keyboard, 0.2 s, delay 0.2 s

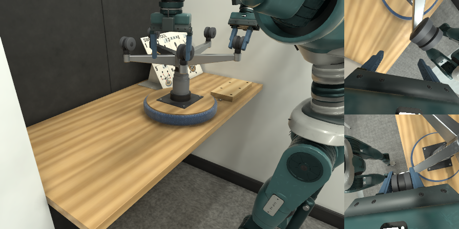R 247 200 980, -28 87 -40, -80 1 60, 41. L -2 190 785, 0 100 0, 97 0 -22, 93. Base. Camera 507, 0 45 89, 100 -1 0

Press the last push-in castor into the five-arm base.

R> f1 w1 z21
